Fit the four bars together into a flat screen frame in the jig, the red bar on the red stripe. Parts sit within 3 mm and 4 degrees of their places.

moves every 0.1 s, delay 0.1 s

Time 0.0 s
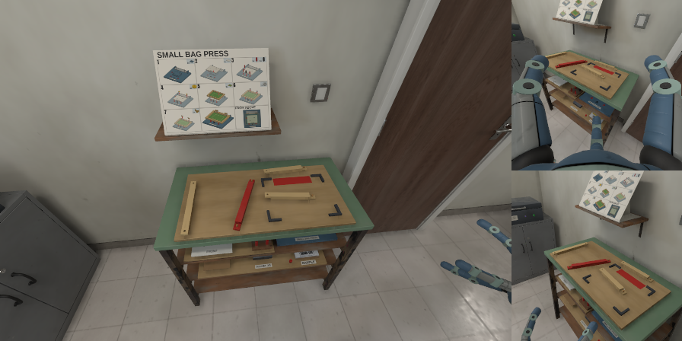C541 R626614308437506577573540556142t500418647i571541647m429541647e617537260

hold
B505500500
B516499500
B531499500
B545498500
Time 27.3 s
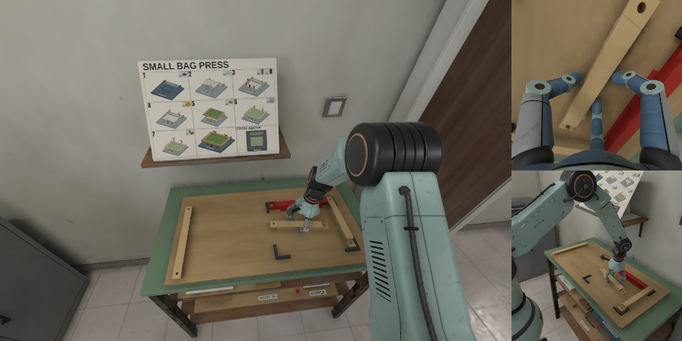C541 R546676369486599499500501600052t500466646i529517646m471517647e552546314

hold
hold
Rt500511500i490494500m509494500
Rt500512500
Rt500512500i490494500m510494500
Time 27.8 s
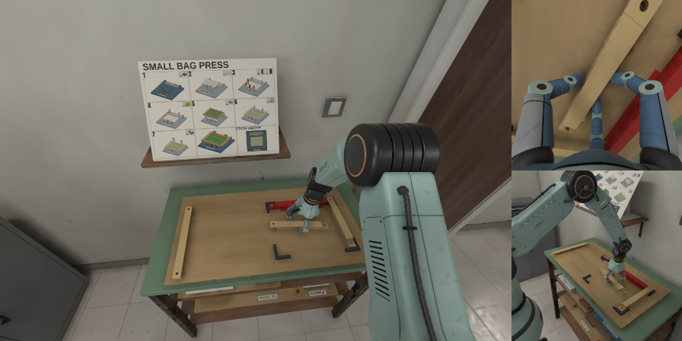C541 R546676369486599499500501600043t500471647i525515647m474515646e552547314

Rt500503499i496498499m503498499
Rt500511494i488491493m512492493
Rt500519490i479485486m520486487
Rt500522489i478484486m521484487
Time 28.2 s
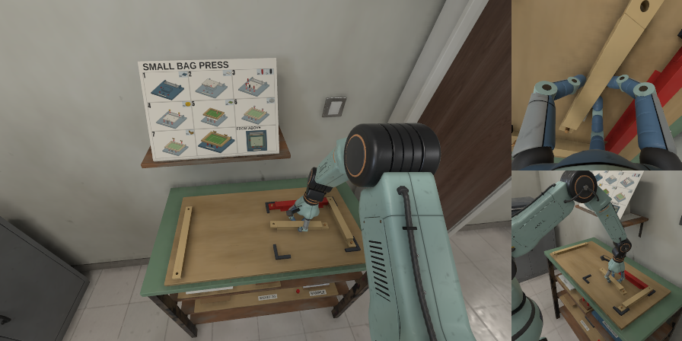C541 R546677369486599499500501600031t500474646i518513645m482513645e552547314

Rt500524489i484484490m515485491
Rt500523490i487486491m513486491
hold
Ri491486492m510487492
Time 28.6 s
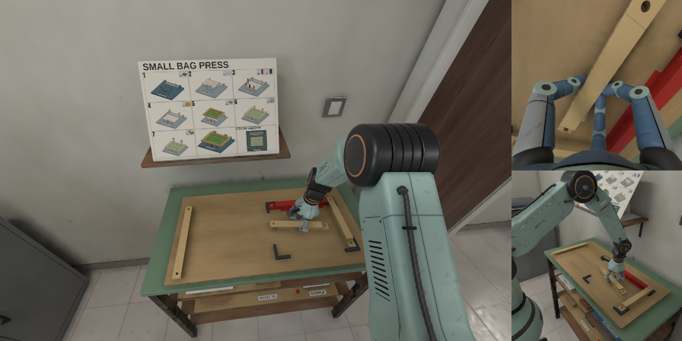C541 R546677369486599499500501600020t500474646i507512641m492512641e552547314

R499494500500502500500
R498484500500506500500
R495479499499510501500m508486492
R492479498499515501500
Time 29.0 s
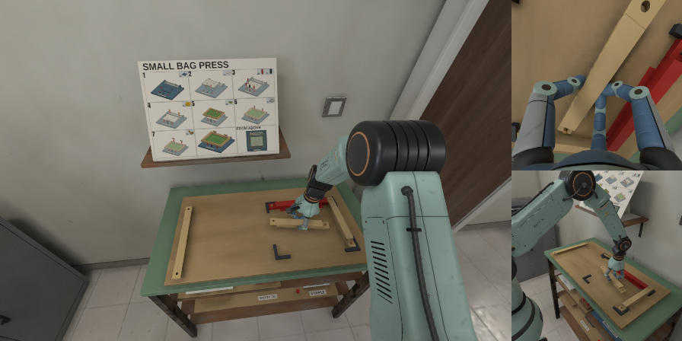C541 R545672369486599500506501600020t500474646i507512641m492512641e552545313

R491486498498518501500
R490492499498519501500i492485492
R490497499499519501500
R490498499499519501500m508485492
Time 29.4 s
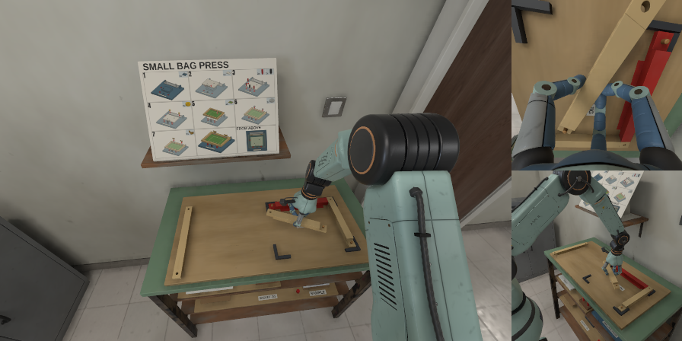C541 R541667369485599502532503595020t500474646i507512641m492512641e551541309

R490499498499519501500
R490499498499520501500
R490499498498519501500i493484492m507484492
R490500498498519501500
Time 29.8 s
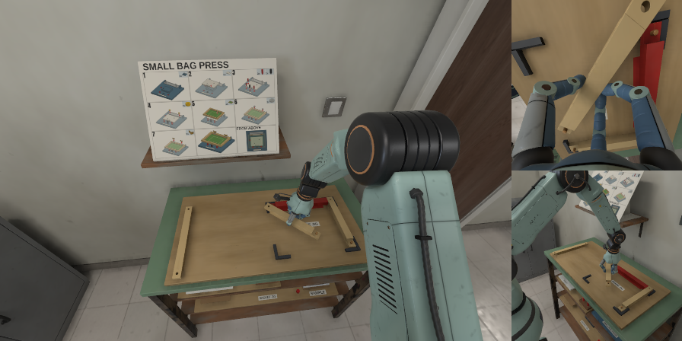C541 R537667368485599505558505581020t500474646i507512641m492512641e549539308

R489500498499519500500
R489500498499519500500
R490500498499519500500
R490501498499519500500
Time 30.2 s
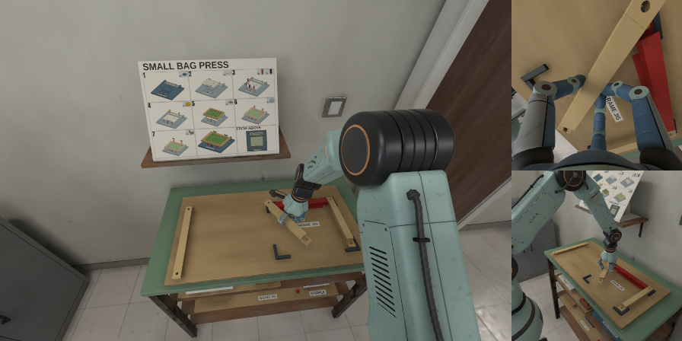C541 R532667367486599507579507561020t500473647i507512641m492512641e546538307

R489502498499519500500t500524489i494483493m506484493
R489502498498519500500
R489502498498519500500
R489503498499519500500
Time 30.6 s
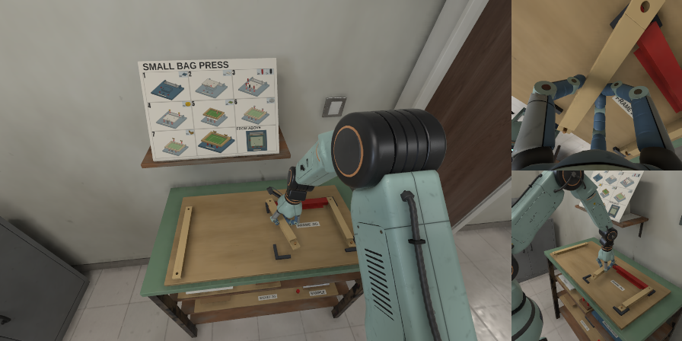C541 R528668366489599508593508536020t500473647i507512641m492511641e543538306

R490505498499517500500
R493508499499512500500
R496509499500507499500
R499507500
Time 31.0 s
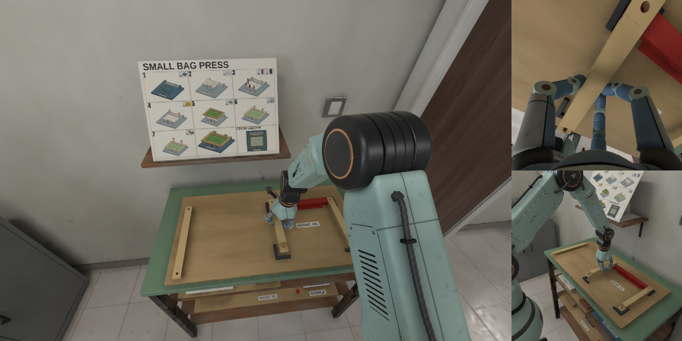C541 R524670366491599509599507515020t500473647i507511641m492511641e540539307

R500504500
hold
Ri495483493m505484493
R500500500
hold
R500502500499500501500
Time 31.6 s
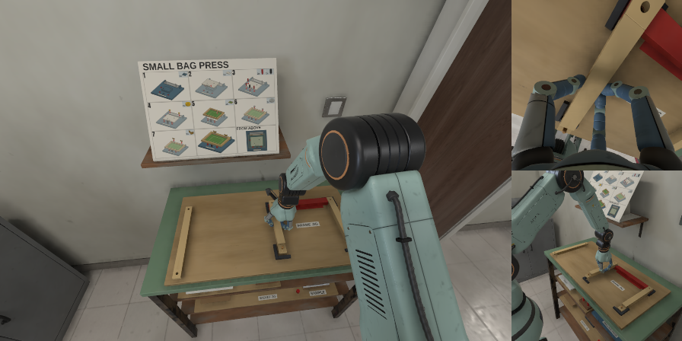C541 R524672366492599509599507514020t500473647i507511641m492511641e539540308

R500504500
R501505500499500500500i496482493m504483494
R502503500499501500500
R502502501499502500500
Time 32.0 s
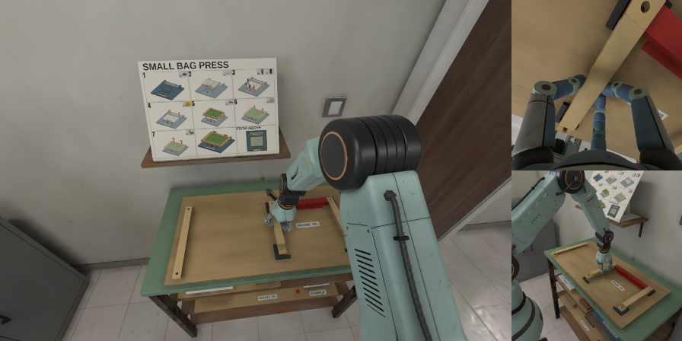C541 R524674366491599508599507514020t500473647i507511641m492511641e539542309

R501502504
R500503505501500500500t500524489i490487491m510488491
R500504503
R499505501502500500500
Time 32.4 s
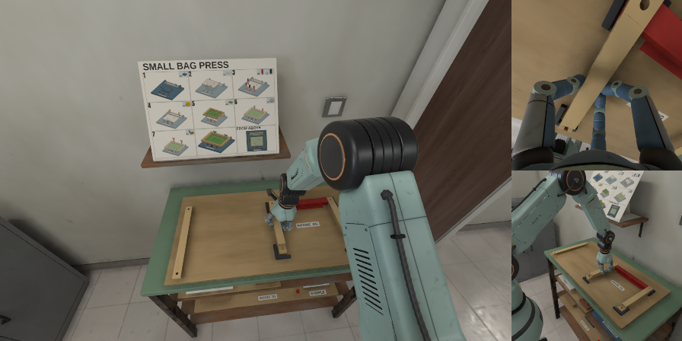C541 R525675367491599508599508512020t500473647i507511641m492511641e540543310

R499505500503500500500
R499505500503500500500
R499504500502501500500
R498502499
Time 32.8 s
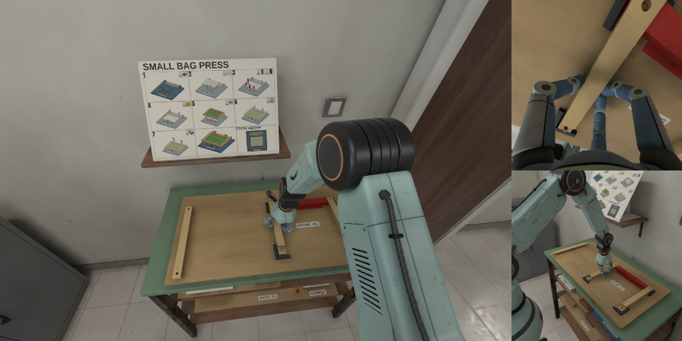C541 R524677367491599511599507513019t500473647i506512641m493511641e539543310

R498500499501501500500
hold
hold
Rt500523490i491488492m509488493
